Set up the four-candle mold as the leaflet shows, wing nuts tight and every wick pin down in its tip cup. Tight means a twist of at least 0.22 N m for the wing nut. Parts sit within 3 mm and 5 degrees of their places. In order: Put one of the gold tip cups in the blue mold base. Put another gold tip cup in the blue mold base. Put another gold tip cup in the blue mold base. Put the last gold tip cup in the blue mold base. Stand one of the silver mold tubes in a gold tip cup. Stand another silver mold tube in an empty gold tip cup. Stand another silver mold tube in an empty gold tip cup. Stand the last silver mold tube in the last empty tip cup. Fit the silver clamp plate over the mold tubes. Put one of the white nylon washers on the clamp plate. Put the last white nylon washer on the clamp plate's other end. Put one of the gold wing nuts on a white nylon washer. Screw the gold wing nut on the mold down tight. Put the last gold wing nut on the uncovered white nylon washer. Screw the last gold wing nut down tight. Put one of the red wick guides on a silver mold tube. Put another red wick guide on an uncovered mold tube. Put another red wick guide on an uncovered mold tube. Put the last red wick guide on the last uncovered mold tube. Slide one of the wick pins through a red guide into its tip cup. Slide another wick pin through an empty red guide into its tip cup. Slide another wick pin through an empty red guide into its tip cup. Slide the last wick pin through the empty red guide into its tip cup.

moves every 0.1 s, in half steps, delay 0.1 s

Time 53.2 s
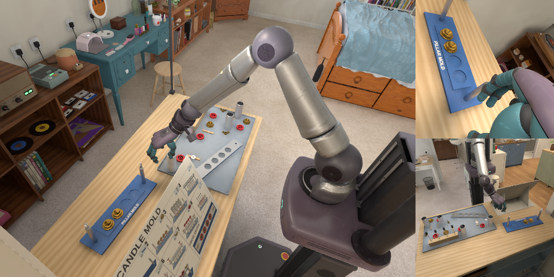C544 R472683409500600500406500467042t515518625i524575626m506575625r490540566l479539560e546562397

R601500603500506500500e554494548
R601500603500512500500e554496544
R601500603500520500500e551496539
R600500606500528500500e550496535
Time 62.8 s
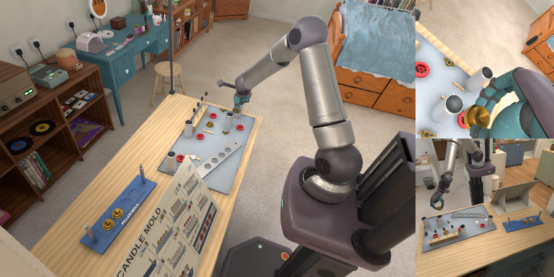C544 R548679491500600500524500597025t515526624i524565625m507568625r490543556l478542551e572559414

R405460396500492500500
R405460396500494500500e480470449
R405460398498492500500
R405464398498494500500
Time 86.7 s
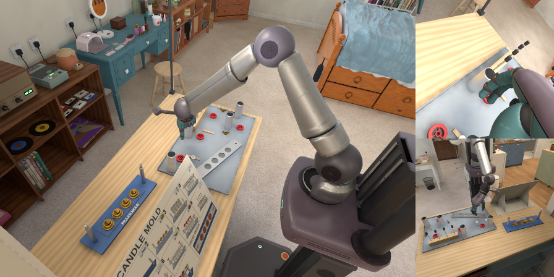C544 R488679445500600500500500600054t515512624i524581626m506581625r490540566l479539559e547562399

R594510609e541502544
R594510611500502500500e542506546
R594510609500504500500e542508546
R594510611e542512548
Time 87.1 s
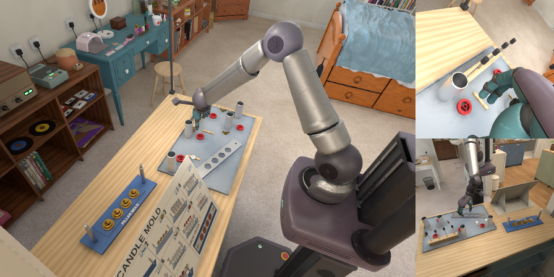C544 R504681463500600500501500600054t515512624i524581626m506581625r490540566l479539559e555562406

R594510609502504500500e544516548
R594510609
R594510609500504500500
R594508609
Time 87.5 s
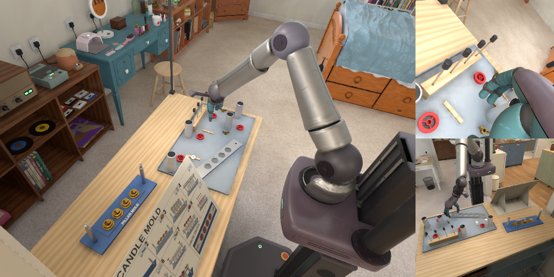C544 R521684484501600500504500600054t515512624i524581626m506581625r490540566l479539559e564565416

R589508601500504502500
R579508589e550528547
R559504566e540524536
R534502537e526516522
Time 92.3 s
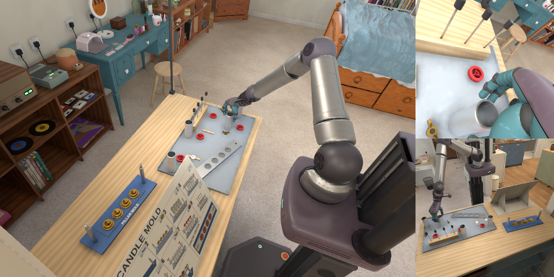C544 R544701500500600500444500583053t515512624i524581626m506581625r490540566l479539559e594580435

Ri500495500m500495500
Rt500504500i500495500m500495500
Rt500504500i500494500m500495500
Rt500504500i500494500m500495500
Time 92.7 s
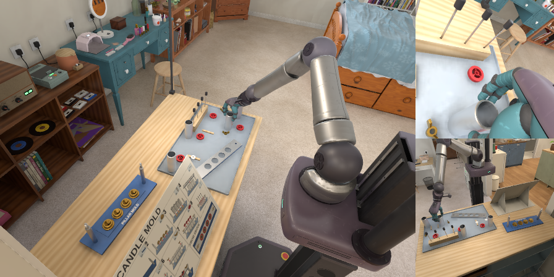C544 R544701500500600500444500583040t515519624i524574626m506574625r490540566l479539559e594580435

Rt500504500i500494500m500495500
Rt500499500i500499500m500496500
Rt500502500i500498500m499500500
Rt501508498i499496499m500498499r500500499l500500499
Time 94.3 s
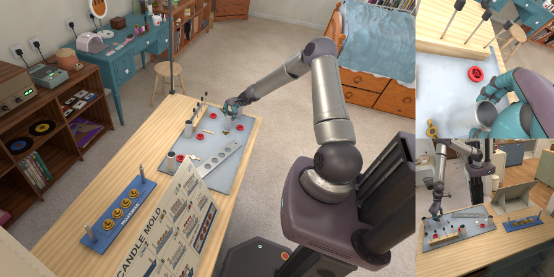C544 R544698500501600500444500583032t515522624i524570626m506570625r490541557l479540552e599579435

R464422449500484502500e545462477
R439432419500480500500e501448467
R422442401500476500500i499490498r499502499e468440465
R417454396500476500500e451440461
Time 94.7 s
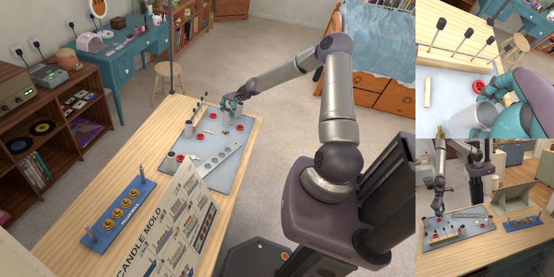C544 R537688492500600500437500578032t515522624i524570626m506570625r490542556l478541551e603574432

R418458393500476500500e445444460
R418462391500476500500e445450458
R418460389500476500500e449454457
R418462389500476500500e453460459
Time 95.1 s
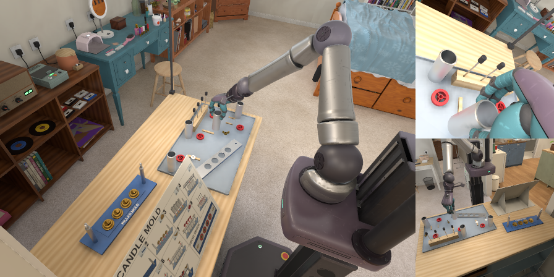C544 R522680473500600501426500567032t515522624i524569626m506569625r490543556l478542551e592562423

R418462389498476500500e460466462
R418462389498476500500e466472467
R416462392500476500500e473478472
R416462392500476500500e476484477
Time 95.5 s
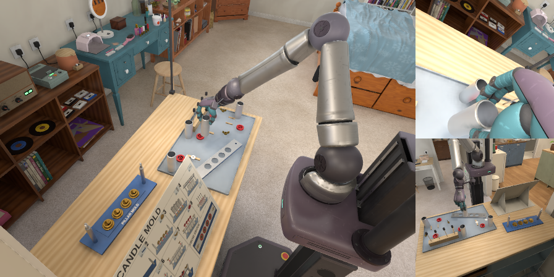C544 R509675457500600500418500557032t515522624i524569626m506569625r490543556l478542551e587558418

R416466392500476500500e473490482
R416470390500476500500e467492483
R416476390498476500500t502516497i498491498e461498486
R416484388498476500500e453502487
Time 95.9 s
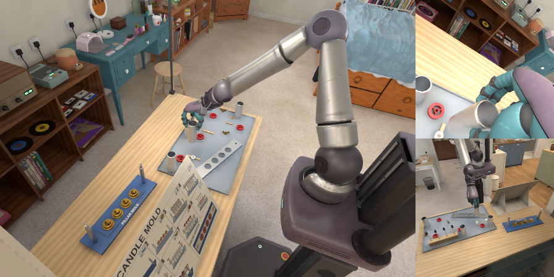C544 R495669440500600501411500545032t515522624i524569626m506569625r490543556l478542551e582555414

R414490388498476502500e447508488
R416498390500476502500e440514489
R414504390500476502500
R416510390500476500500
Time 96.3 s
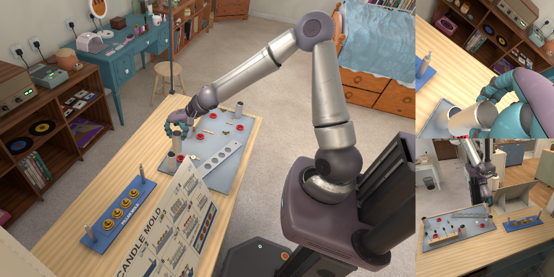C544 R480668421500600500405500533032t515522624i524570626m506569625r490543556l478542551e574556412

R416518390500476500500
R416524392500474500500e420538490
R416528394500476500500e418546491
R416530394500476502500e420552490
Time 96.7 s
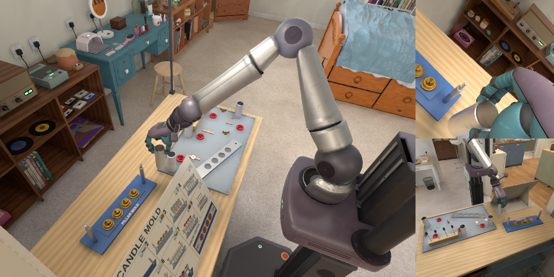C544 R464672401501600500401501517032t515522624i524570626m506569625r490543556l478542551e558562410

R416532394500476502500
R418532391500476502500
R418532393500476502500
R418532393500476500500e420572478
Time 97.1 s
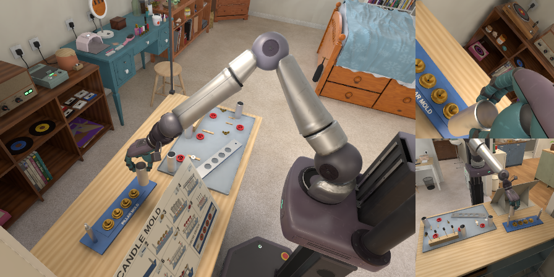C544 R451677386500600500400500505032t515522624i524570626m506569625r490543556l478542551e548569408

R418532393500476500500e422580478
R416532394500476502500e425586473
R419532395500476502500
R424530401500478502500
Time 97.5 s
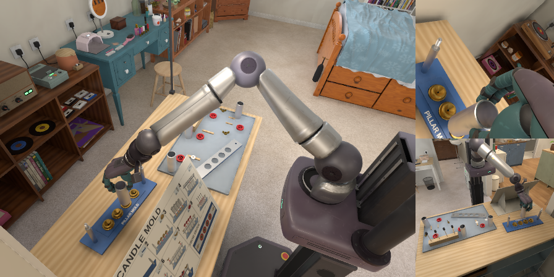C544 R437683368500600500400500491032t515522624i524570626m506569625r490543556l478542551e535582404

R434524413500480502500
R452518437498486502500
R474508464
hold
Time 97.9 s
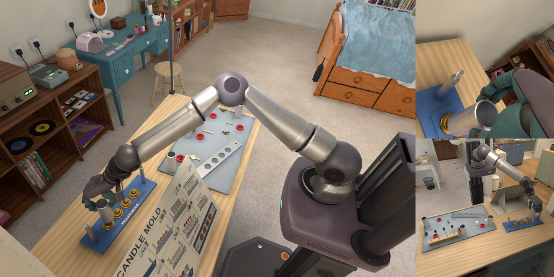C544 R426688354500600500402500480032t515522624i524570626m506569625r490543556l478542551e524595397

hold
R502498500
R502498500500500500500
hold
hold
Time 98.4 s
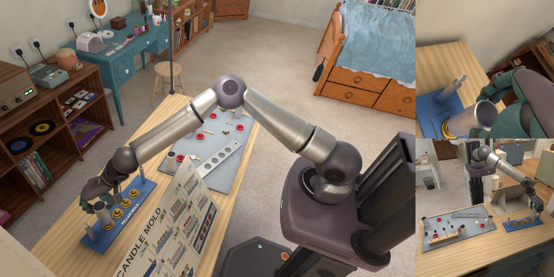C544 R425688353500600500402500480032t515522624i524570626m506569625r490543556l478542551e524596396

R503514504
R501528504
R503538504
R502534502
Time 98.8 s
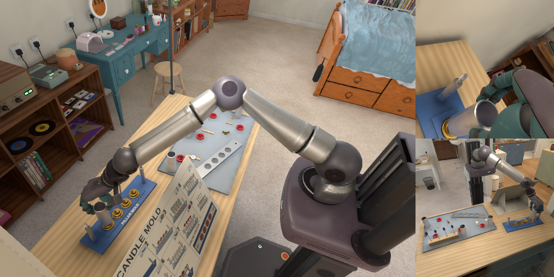C544 R425690353500600500402500480032t515522624i524570626m506569625r490543556l478542551e523597396

R502528502e494522499
R502522502e494522501
R504516501
R502508502
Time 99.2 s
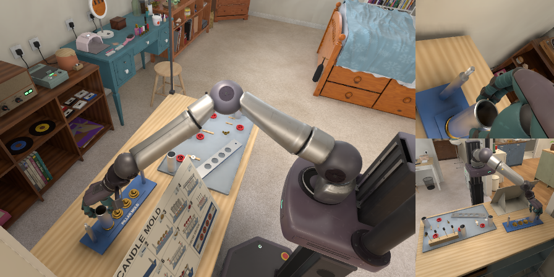C544 R425695353500600500402500480032t515522624i524570626m506569625r490543556l478542551e522600395

hold
hold
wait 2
Rt501512497i499493498m500495498
Rt500504499i500497499m500498499
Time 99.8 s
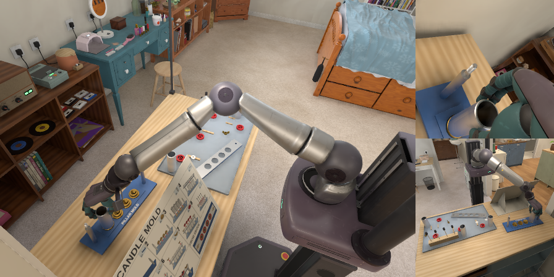C544 R425697353500600500402500480032t515522624i524570626m506569625r490543556l478542551e522601396

Rt500499500i500501500m500501500
Rt500497500i500504500m500504500
Rt500496500i500506500m500506500
Rt500493500i500509500m500508500r500498504l500499502
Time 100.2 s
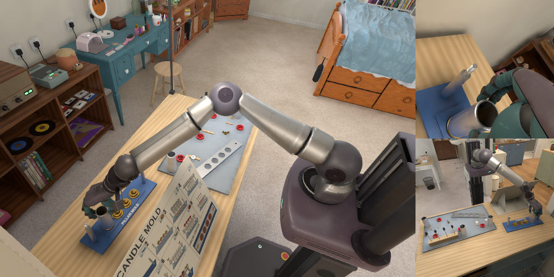C544 R425697353500600500402500480038t515519624i524572626m506572625r490543556l478542551e522601396

Rt500495500i500506500r500499503l501498505
Rt500498500i500503500r500498507l500499504
Rr500499504
Ri500499500r500500504l500500502
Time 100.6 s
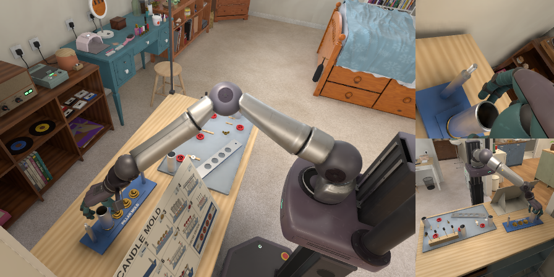C544 R425697353500600500402500480050t515514624i524579626m506579625r490541561l478540555e522601395

Rr500500502
Rr500500502
Rr500500502l501500502
Rr500500502
hold
Rr500499501l500499501
R504498501
R505498505
hold
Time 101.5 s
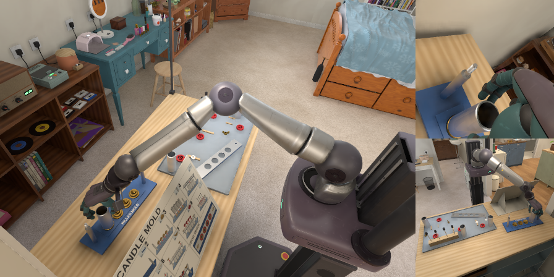C544 R425697353500600500402500480049t515515624i524578626m506579625r490540566l478539559e522601396

hold
hold
hold
R504468501t500498500i500503500m500502500
R505438503
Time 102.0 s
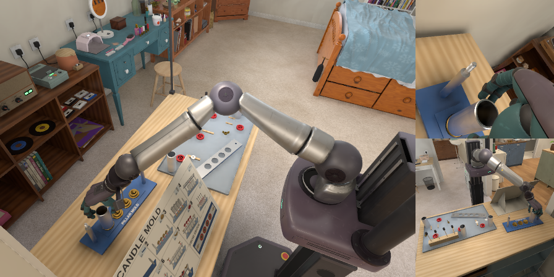C544 R425697354500600500402500480049t515514624i524578626m506579625r490540566l478539559e522601396

R510406513500502500500
R522398525500506500500e534440525
R541416554500508500500
R561446581500510500500
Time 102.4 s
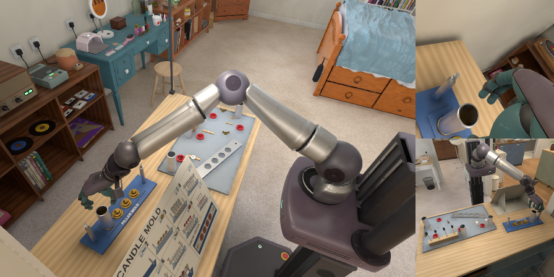C544 R427682356500600500402500482053t514513624i524581626m506581625r490540566l478539559e525593398

R575474604500510500500
R580490611500512498500e570456560
R582496611500510498500e572466561
R582500611500510498500e574472559
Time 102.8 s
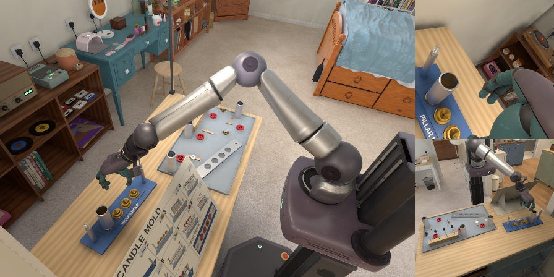C544 R439678373500600500401500488053t514513624i524581626m506581625r490540566l478539559e536583407

R582502611500510500500e575474555
R582502611500510500500e577478553
R582502611500510500500e579482550
R582502611500510500500e581490550
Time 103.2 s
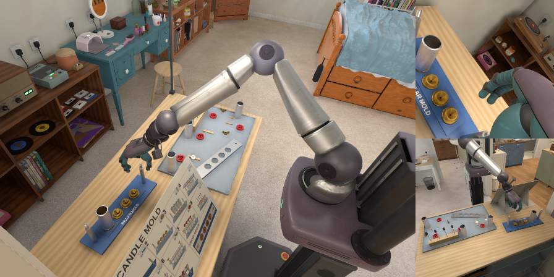C544 R452678391500600500400500494053t514513624i524581626m506581625r490540566l478539559e549578416

R580504611500510500500e583496550
R580506611500510498500e583504550
R580510609500512498500e585510549
R577516605500512500500
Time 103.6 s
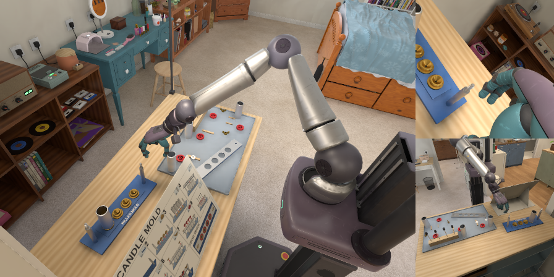C544 R465679410500600500400500500053t514513624i524581626m506581625r490540566l478539559e562576424

R566530587500510500500
R551540565500508500500
R530532538
hold
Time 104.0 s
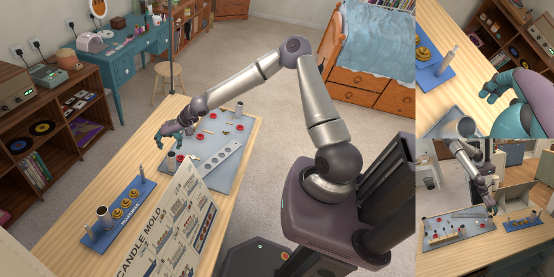C544 R475684424500600500400500505053t514513624i524581626m506581625r490540566l478539559e573579430

R505506505
hold
hold
hold
hold
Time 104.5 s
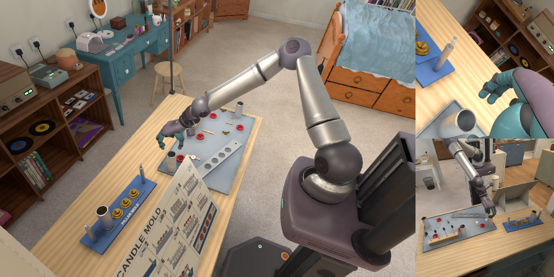C544 R476686425500600500400500506053t514513624i524581626m506581625r490540566l478539559e574580431

hold
R501498496
hold
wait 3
R502518498
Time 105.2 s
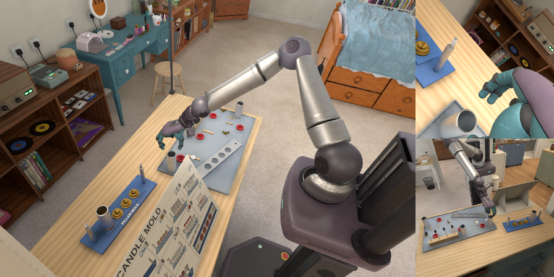C544 R476685425500600500400500506053t514513624i524581626m506581625r490540566l478539559e573579431

R502538498
R502558498
R502564498e454518491
R502562500
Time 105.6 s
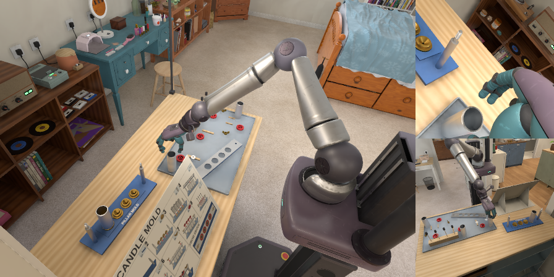C544 R476692425500600500400500506053t514513624i524581626m506581625r490540566l478539559e570581430

R502552500
R502532500
hold
hold
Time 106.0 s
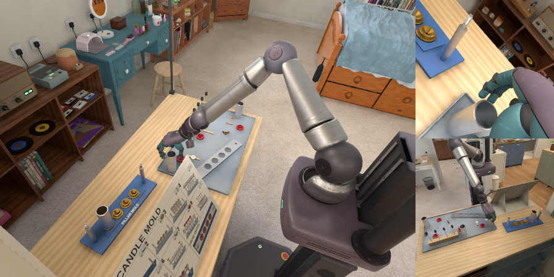C544 R476700425500600500400500506053t514513624i524581626m506581625r490540566l478539559e562582428

R502500498
hold
hold
hold
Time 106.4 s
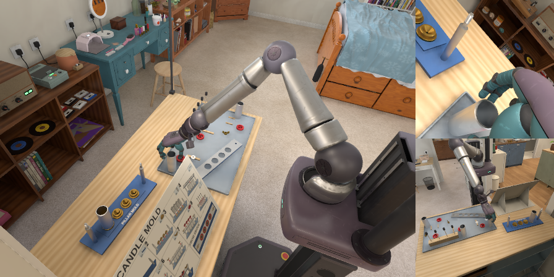C544 R476700425500600500400500506053t514513624i524581626m506581625r490540566l478539559e562582427

Rt501506500i500495500m500496500
hold
Ri500495500m500496500
Rt500504500i500494500m500496500
Rt500503500i500494500m500496500
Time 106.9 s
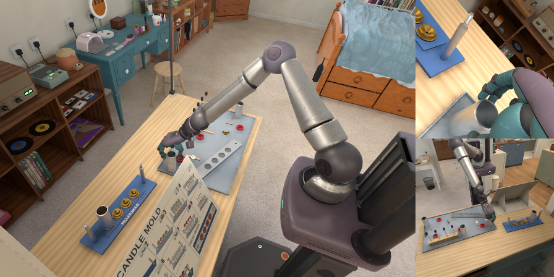C544 R476700425500600500400500506044t515518624i524576626m506577625r490540566l478539559e561582427

Rt500503500i500494500m500496500
Rt500504500i500494500m500496500
Rt500499500i500499500m500496501
Rm500496500
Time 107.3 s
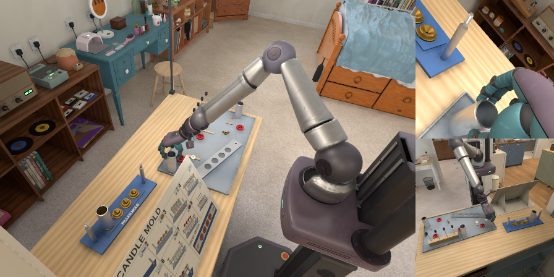C544 R476700425500600500400500506036t515520624i524571626m506571625r490540566l478539559e562582427

Rm500495500
Rt500505499i499496499m500499499
Rt500512499i499493499m500498499r500500498l501501498
Rt501514498i499492499m500497499r500500497
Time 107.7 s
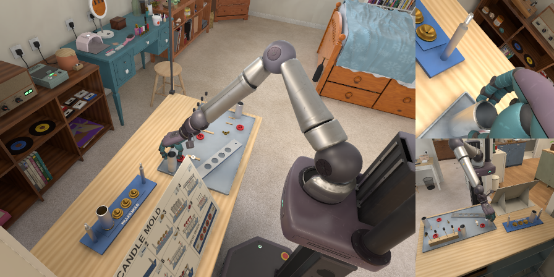C544 R476700425500600500400500506035t515519624i524570626m506569625r490540566l478539559e562582427

Rt501512498m500496499l501501497
Ri499492498m500495499r500500497
Rr500500497l501500498
Rl500500498
Rt502512498r500500497l500500498
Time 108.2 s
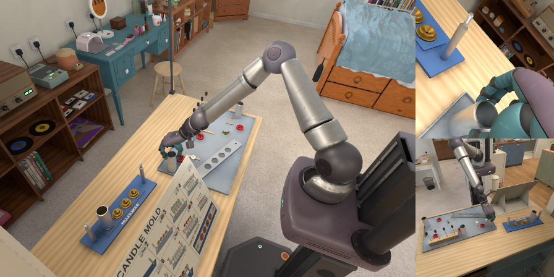C544 R476700425500600500400500506033t515521624i524569626m506569625r490540562l479540555e562582427

hold
Rr500501497l500501498
R502494498
R502470500e519492505
R501440496r500501498l500501498e540482508
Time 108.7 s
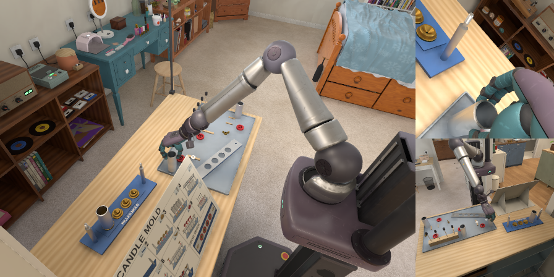C544 R476700425500600500400500506033t515521624i524569626m506569625r490541558l478541553e562582427

R498416476e538460494
R496410448t501513497i499492498e518442473
R490430423t501515497i499491498m500495498r500501499e478426439
R487458407t501516497m500494498
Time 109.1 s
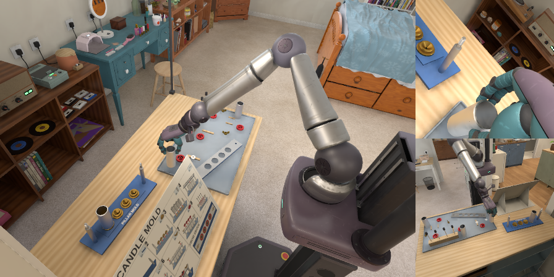C544 R475687421500600500400500506033t515521624i524569626m506569625r490542556l478542551e567576426

R484478401t502517497i499490498
R481486404
R476488409
R468488410
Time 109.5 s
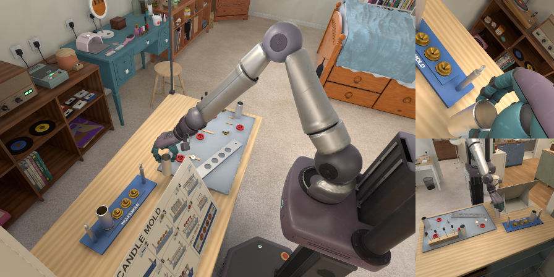C544 R472684405500600500400500505032t515521625i525569626m507569625r490542556l478542551e553562405

R453490404
R434492401
R416494402
R404494406
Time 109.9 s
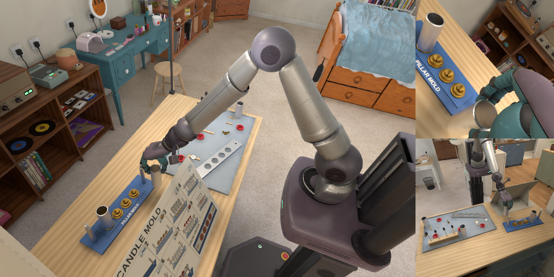C544 R463683389500600500400500506032t515521625i525569626m507569625r490542556l478542551e542558385

R397494413
R392496420
R391502424
R398512431
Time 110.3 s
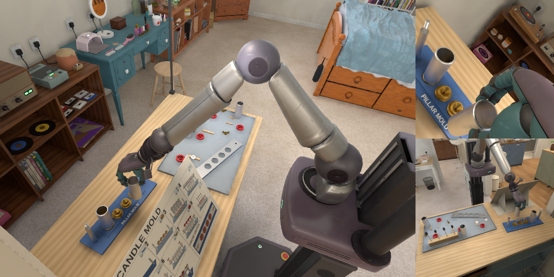C544 R443683373500600500400500506032t515521625i525569626m507569625r490542556l478542551e532567381

R416526442
R441532459
R468524477
hold
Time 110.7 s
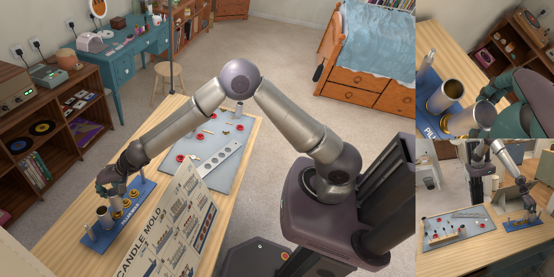C544 R432687365501600500400501506032t515521625i525569626m507569625r490542556l478542551e526575379

hold
hold
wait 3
R505498503
R505498505
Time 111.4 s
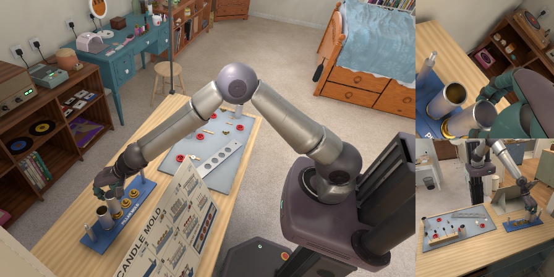C544 R431688365500600500400500506032t515521625i525569626m507569625r490542556l478542551e524577378

hold
hold
hold
R502514502
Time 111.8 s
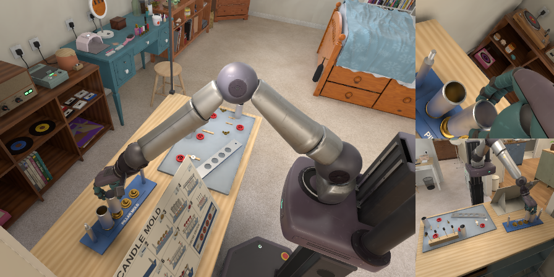C544 R431688365500600500400500506032t515521625i525569626m507569625r490542556l478542551e524577378

R502528502
R502536502
R502534500
R502530500e487522496
